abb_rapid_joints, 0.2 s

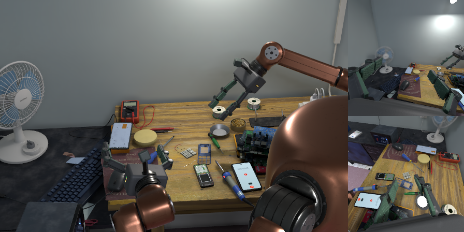R joints 32 62 -15 92 -84 67 -58, 625 -263 174, 37 61 -70, 92 -34 19, 55. L joints 2 44 20 133 -108 43 -25, 531 236 347, 85 -53 -7, -53 -81 -27, 138. Torso joints 341. Camera -336 994 1230, 56 -60 -57, -74 -67 -2
T_ROB_R: MoveAbsJ [31.6,62.1,-15.3,92.4,-84.0,67.2,-58.2], vmax, fine, tool0;
T_ROB_R: g_MoveTo 55.3;
T_ROB_L: MoveAbsJ [2.2,44.5,19.8,133.3,-107.6,43.1,-25.5], vmax, fine, tool0;
T_ROB_L: g_MoveTo 138.0;
Set_torso [340.9];

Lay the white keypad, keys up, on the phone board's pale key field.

T_ROB_R: MoveAbsJ [47.1,54.9,-28.8,82.6,-91.7,75.1,-53.8], vmax, fine, tool0;
T_ROB_L: MoveAbsJ [2.2,44.5,19.8,133.2,-107.3,43.0,-25.8], vmax, fine, tool0;
